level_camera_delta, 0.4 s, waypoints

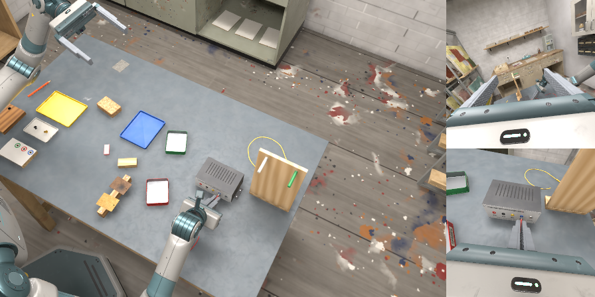R 35 1285 603, 35 67 66, 88 0 -47, 4. L -296 806 861, 77 7 -63, -64 17 -75, 128. Base. Camera 1323, 4 84 54, 100 -5 0

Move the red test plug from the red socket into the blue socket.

R506500510500500500496 L500500500 B500500500
